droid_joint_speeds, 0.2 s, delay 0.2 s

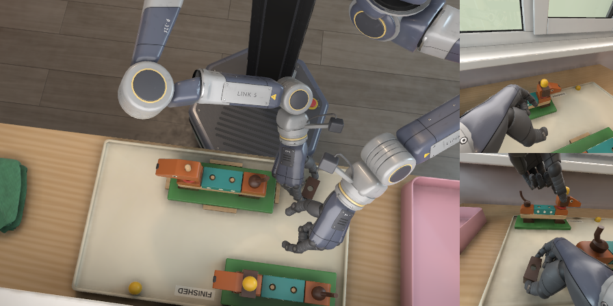R joints -15 81 -111 94 29 -74 148, 378 208 56, 8 52 -85, 99 -14 1, 32, tips 15 15 125, 15 79 126, 7 44 74, -10 40 66, -21 39 60. L joints 71 97 -97 114 72 -34 79, 504 181 190, 12 -58 -81, -98 -21 0, 30, tips 15 -16 124, 15 -79 126, 7 -43 74, -10 -40 66, -21 -39 60. Torso joints 460. Base. Camera 645 103 1053, -27 -9 -96, -33 94 0

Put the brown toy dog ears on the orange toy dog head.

[0.43, 0.54, 0.29, 0.71, 0.46, -0.10, -0.26, 0.85, 0.005, 0.049, -0.015, 0.005, -0.049, -0.013, 0.000, 0.000, -0.005, 0.000, 0.000, 0.000, 0.000, 0.000, -0.006, 0.01, 0.09, 0.08, 0.00, 0.15, -0.03, -0.04, 0.68, 0.000, 0.000, 0.000, 0.000, 0.000, 0.000, 0.000, 0.000, 0.000, 0.000, 0.000, 0.000, 0.000, 0.000, 0.000, -0.034, 0.000, 0.000, 0.00]
